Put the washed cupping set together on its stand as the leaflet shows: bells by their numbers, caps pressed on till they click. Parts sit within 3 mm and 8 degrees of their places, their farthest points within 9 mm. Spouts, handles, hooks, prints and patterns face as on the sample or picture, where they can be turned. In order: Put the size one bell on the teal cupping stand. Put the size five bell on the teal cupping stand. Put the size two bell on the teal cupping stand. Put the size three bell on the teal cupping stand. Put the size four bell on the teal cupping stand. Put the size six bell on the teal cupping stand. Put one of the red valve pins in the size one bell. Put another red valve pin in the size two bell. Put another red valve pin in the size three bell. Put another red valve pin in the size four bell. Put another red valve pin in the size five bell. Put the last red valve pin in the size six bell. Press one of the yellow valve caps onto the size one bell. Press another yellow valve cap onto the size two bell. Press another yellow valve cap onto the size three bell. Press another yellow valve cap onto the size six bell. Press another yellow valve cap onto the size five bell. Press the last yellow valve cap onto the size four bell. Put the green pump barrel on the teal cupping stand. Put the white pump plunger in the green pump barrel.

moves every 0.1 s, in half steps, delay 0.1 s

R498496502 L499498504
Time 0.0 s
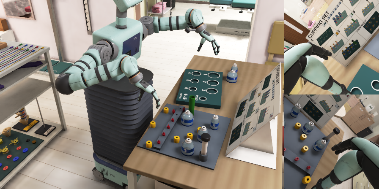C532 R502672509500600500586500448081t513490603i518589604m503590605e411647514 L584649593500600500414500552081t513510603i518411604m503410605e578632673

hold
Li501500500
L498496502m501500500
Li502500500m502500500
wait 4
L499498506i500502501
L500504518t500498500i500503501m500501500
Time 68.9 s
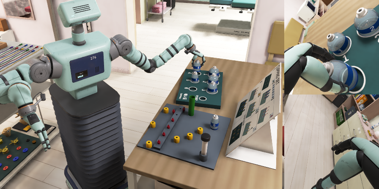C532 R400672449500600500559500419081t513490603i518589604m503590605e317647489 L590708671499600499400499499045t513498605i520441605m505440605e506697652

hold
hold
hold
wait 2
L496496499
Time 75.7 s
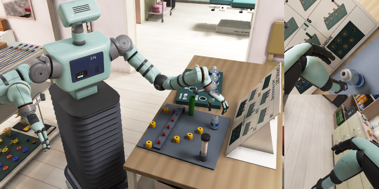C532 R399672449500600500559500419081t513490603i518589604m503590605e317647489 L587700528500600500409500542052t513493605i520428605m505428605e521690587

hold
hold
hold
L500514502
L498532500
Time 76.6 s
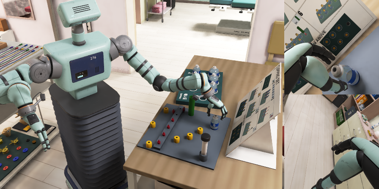C532 R400672449500600500559500419081t513490603i518589604m503590605e317647489 L586710528500600500409500542052t513493605i520428605m505428605e520694590

L500528502
L498520502
L498510502
hold
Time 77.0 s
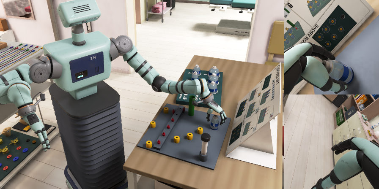C532 R400672449500600500559500419081t513490603i518589604m503590605e317647489 L586717528500600500409500542052t513493605i520428605m505428605e519696591

hold
Lt500498500i500502500m500503500
Lt500496500i500505500m500505500
hold
Lt500496500i500505500m500505500
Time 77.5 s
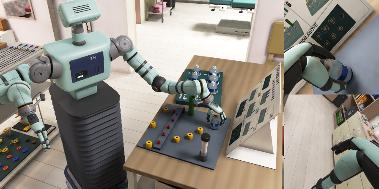C532 R400672449500600500559500419081t513490603i518589604m503590605e317647489 L586717528500600500409500542048t513492605i520430605m505431605e519696591

Lt500496500i500505500m500505500
Lt500496500i500505500m500505500
Lt500496500i500505500m500505500
Lt500496500i500506500m500505500
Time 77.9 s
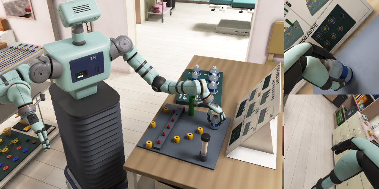C532 R400672449500600500559500419081t513490603i518589604m503590605e317647489 L586717528500600500409500542038t513487605i520437606m505437605e519696591

Lt500501500i500501500m500502500
Lt500494499i500502499
Lt501488498i499504499m500503499
Lt501484497i499506499m500505498
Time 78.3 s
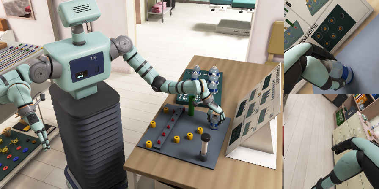C532 R399672449500600500559500419081t513490603i518589604m503590605e317647489 L586717528500600500409500542035t513486605i520439605m505439605e519696591

Li499507499
Lt501486497i499509498m500507498
hold
hold
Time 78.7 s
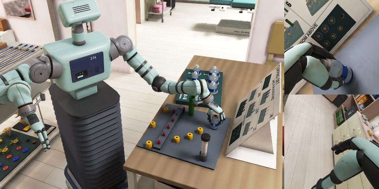C532 R400672449500600500559500419081t513490603i518589604m503590605e317647489 L586717528500600500409500542033t513484604i520439605m505439605e519696591

L497482507
L497468515
L495464538500496500500
L490466563500490500500
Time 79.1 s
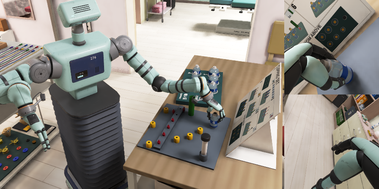C532 R400672449500600500559500419081t513490603i518589604m503590605e317647489 L586713530500600500409500542033t513485604i520439605m505440605e519696592

L486472584500484500500e487524539
L485480599500478500500e483528546
L484488605500476500500
L484492605500476500500
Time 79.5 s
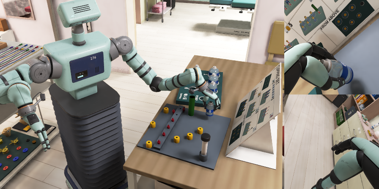C532 R399672449500600500559500419081t513490603i518589604m503590605e317647489 L583709549501600499405501530033t513485604i520439605m505440605e516701600

L484494607500476500500
L484494607502478500500
L484494605502478500500
L484496605500476500500
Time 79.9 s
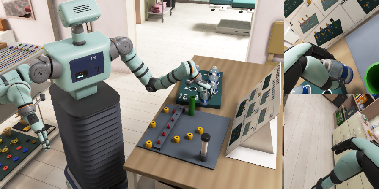C532 R399672449500600500559500419081t513490603i518589604m503590605e317647489 L580708572502600499401502513033t513485604i520439605m505440605e509707610

L484496607500476502500e473514540
L484496607500476502500e475510540
L484496605500476500500e475510538
L483496599502478500500e476510535
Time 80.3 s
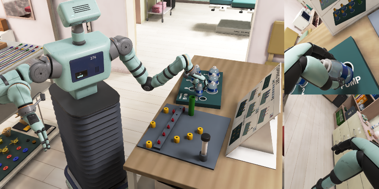C532 R400672449500600500559500419081t513490603i518589604m503590605e317647489 L577707594502600498400502496033t513485604i520439605m505440605e503710618

L485498591502480500500
L487502580500482500500
L490504565500486500500
L492506553502492500500
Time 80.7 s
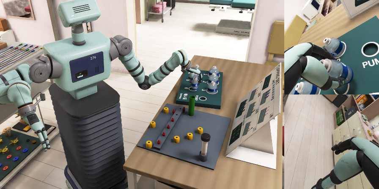C532 R400672449500600500559500419081t513490603i518589604m503590605e317647489 L574707613502600498402502482033t513485604i520439605m505440605e498712626

L493510538502496500500
L496510523
L498506511500498500500
hold
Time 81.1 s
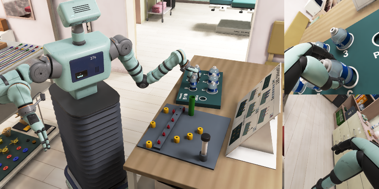C532 R399672449500600500559500419081t513490603i518589604m503590605e317647489 L574710620503600499402502479033t513485604i520439605m505440605e495712631

hold
hold
hold
L500508502
L500518502502500498500
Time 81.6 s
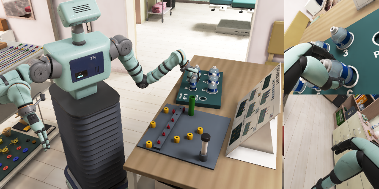C532 R400672449500600500559500419081t513490603i518589604m503590605e317647489 L574710620503600499402502478033t513485604i520439605m505440605e494713631

L498518502
L498516500
L498516502
L498514502
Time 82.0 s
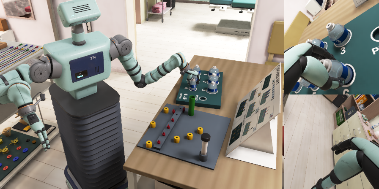C532 R399672449500600500559500419081t513490603i518589604m503590605e317647489 L574715620503600500402503478033t513485604i520439605m505440605e491713633

L498508502
hold
hold
L500498500t500489498i500506499m500505498
Lt500496500i500502500m500502500
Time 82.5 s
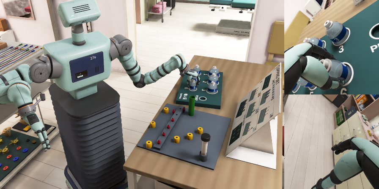C532 R399672449500600500559500419081t513490603i518589604m503590605e317647489 L573716620503600500402503478033t513485604i520439605m505440605e490713634

Lt500501500i500499500m500499500
Lt500501500i500499500m500499500
Lt500501500i500498500m500498500
Lt500502500i500498500m500498500
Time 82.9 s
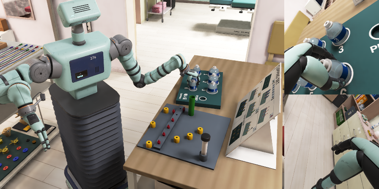C532 R399672449500600500559500419081t513490603i518589604m503590605e317647489 L574716620503600500402503478036t513487604i520438605m505438605e490713634

Lt500506500i500494500m500493500
Li500493500m500493500
Lt500503500m500494500
hold
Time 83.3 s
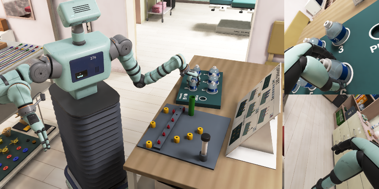C532 R400672449500600500559500419081t513490603i518589604m503590605e317647489 L574716620503600500402503478046t512491604i520432605m505432605e490713634

L498494502
L498482502
L500466502e519494494
L500450502e530492488
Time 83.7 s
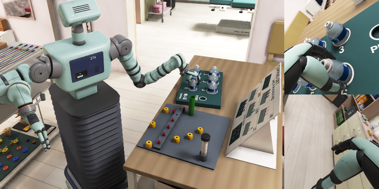C532 R399672449500600500559500419081t513490603i518589604m503590605e317647489 L573715620503600500402503478049t512492604i520430605m505430605e491713633

L500442502
L500446500501500504500
L500456502502500508500
L500474502
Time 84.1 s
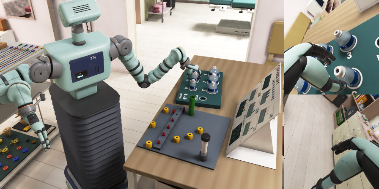C532 R399672449500600500559500419081t513490603i518589604m503590605e317647489 L574704620502600500402502479050t512492604i520430605m505430605e498711628

hold
hold
hold
Lt500501500i499499500m500501500
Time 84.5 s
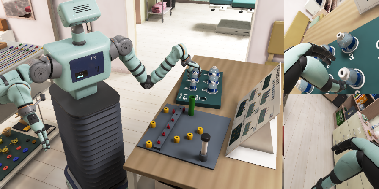C532 R400672449500600500559500419081t513490603i518589604m503590605e317647489 L574701620500600500402500479050t512492604i520430605m505430605e502710625

Lt500504501i498494501m499509498
Lt500511500i495487500m499524484
Lt500515499i495485498m500529468
Lt501514498i495488497m501521465
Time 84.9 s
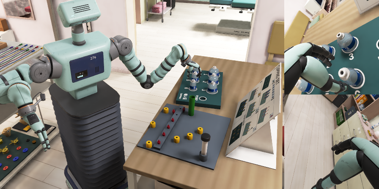C532 R400672449500600500559500419081t513490603i518589604m503590605e317647489 L574701620500600501402500479052t512497605i518423606m504441601e501710625

Li497493498m501510477
Lt500504499m500503491
Lm500501494
hold
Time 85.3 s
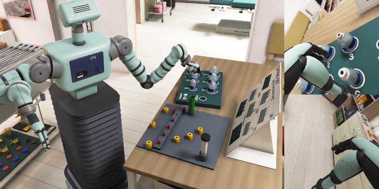C532 R400672449500600500559500419081t513490603i518589604m503590605e317647489 L574701620500600501402500479060t513510603i513411603m505463566e501711625

hold
L495484495
L491470485498502500500t500493501i499509502
L481472465498506500500t500487501i499514502
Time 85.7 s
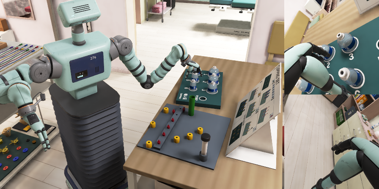C532 R400672449500600500559500419081t513490603i518589604m503590605e317647489 L573700619500600500402500479061t512510603i513411603m505463562e502710624

L471480445500512500500t500485501i500516501
L461492424500520500500t500487500i500512500e484510450
L456500413500524498500t500487500i500511500e471514457
L454506409500526498500t500487500i500512500e464516462
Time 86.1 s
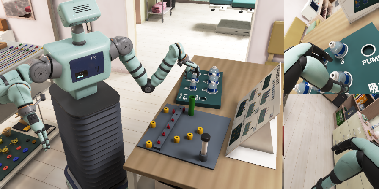C532 R400672449500600500559500419081t513490603i518589604m503590605e317647489 L567696608500600500401500488037t513495604i513428605m505463562e502711612

L452512410500528500500t500495500i500506500e464514472
L452514410498528500500t501496500i501504500e464512481
L454514409498526500500t500501500i500503500e467510486
L453514407498526500500t500497500i500504500e472508491
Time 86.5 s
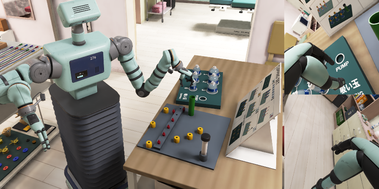C532 R399672449500600500559500419081t513490603i518589604m503590605e317647489 L557699587502600500400502508022t513485604i513437605m505463562e494714606

L453516407498528498500t500496500e479508498
L453516407498528498500t500495500i500502500e499504516
L454516409498528500500t500495499i500506499e513498522
L454518411498528500500t500499500i500501500e510496510
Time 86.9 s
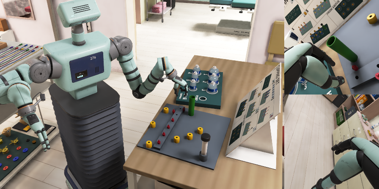C532 R399672449500600500559500419081t513490603i518589604m503590605e317647489 L547702567504600499404504527017t513481605i513441605m505463562e490716607

L456520413498526500500e508496500
L461520424498522500500
L468520439498516500500
L477520458498510500500t500499500
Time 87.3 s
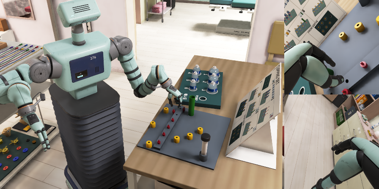C532 R399672449500600500559500419081t513490603i518589604m503590605e317647489 L537706548504600499411504544015t513480604i513442605m505463562e492715607

L487518476498506500500
L494510491
hold
hold
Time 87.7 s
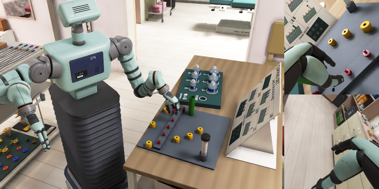C532 R399672449500600500559500419081t513490603i518589604m503590605e317647489 L534710541504600498413504549014t513480604i513442605m505463562e492715607

hold
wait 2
L503498504
hold
hold
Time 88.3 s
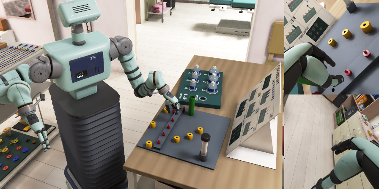C532 R399672449500600500559500419081t513490603i518589604m503590605e317647489 L534710541504600498413504549014t513480604i513442605m505463562e492715607

hold
L502512498
L503528493500498500500
L503532493
L501530496500498500500e509498523
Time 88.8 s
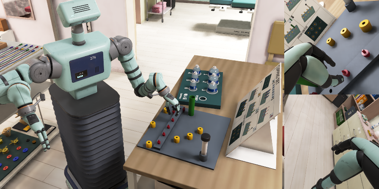C532 R399672449500600500559500419081t513490603i518589604m503590605e317647489 L534713540504600498413504548014t513480604i513442605m505463562e493715609

L502526500
L500520502
L499510504
hold
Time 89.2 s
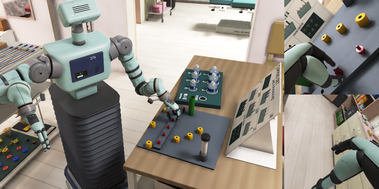C532 R399672449500600500559500419081t513490603i518589604m503590605e317647489 L535720540504600498412504547014t513480604i513442605m505463562e494715613

hold
Lt500497500i500503500
Lt500495500i500505500
Li500505500
Lt500496500i500506500
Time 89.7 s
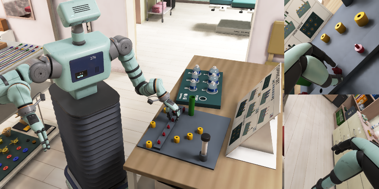C532 R399672449500600500559500419081t513490603i518589604m503590605e317647489 L534720540504600498412504548011t513477605i513444606m505463562e494715614

L500498502t499496500i500506500
Lt500496500i501506500
Lt500499499i500503499
Lt501495498i501506497m500500499
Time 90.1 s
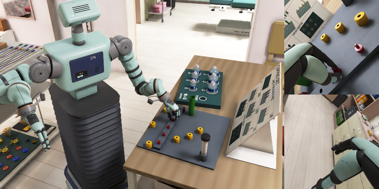C532 R399672449500600500559500419081t513490603i518589604m503590605e317647489 L534720540504600498412504548005t513474605i513450606m505463562e494715614

Lt501490497i502509496m500500497
Lt501488497i502510497
Lm500500497
Lt501490497m500500497
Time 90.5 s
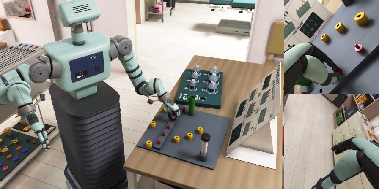C532 R399672449500600500559500419081t513490603i518589604m503590605e317647489 L534720540504600498412504548003t513473604i514451605m505463560e494715614

Li501510496
Lm500500497
hold
L500494502
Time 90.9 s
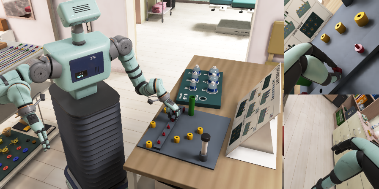C532 R399672449500600500559500419081t513490603i518589604m503590605e317647489 L534720540504600498412504548003t513473604i513451605m505463557e494715614

L500482502m500500498
L500468502
L503450505500498500500
L507434515500496500500t502490497m500499498
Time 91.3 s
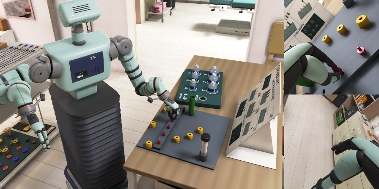C532 R399672449500600500559500419081t513490603i518589604m503590605e317647489 L534717540504600498412504548003t513473604i513451605m505463554e494715611

L519426533500492500500e501496453
L531428553500488500500e518490468
L545442573500486500500e520492486
L554460587500482498500e514494499
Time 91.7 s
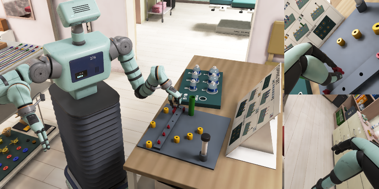C532 R399672449500600500559500419081t513490603i518589604m503590605e317647489 L538702546504600498410504543004t513473604i513451605m505462552e494714602

L559476594500480498500e516496519
L560486596502480500500e521496537
L560492598502480500500
L560494598500480498500
